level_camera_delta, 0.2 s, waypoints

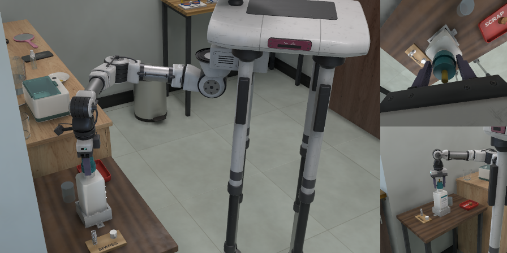R -327 986 1344, 0 100 1, -10 -1 100, 56. Base. Camera 1204, 0 53 85, 100 -1 0

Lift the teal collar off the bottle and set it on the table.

R499500501500561500500 B500500500
